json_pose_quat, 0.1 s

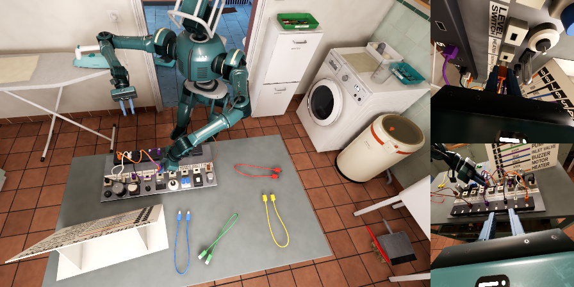R 494 -162 196, 64 59 -50, 67 -74 -2, 28. L 653 97 89, 32 -47 -82, 83 56 0, 17. Base. Camera 987 460 968, -54 -18 -82, -39 92 6
{"right": {"position": [0.494, -0.162, 0.196], "rotation": [0.187, -0.810, -0.307, -0.463], "gripper": 0.028}, "left": {"position": [0.653, 0.097, 0.089], "rotation": [0.264, 0.451, 0.841, -0.139], "gripper": 0.017}, "base": [0.000, 0.000, 0.000]}

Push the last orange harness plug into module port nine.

{"left": {"position": [0.653, 0.098, 0.075], "rotation": [0.264, 0.453, 0.840, -0.141], "gripper": 0.000}}
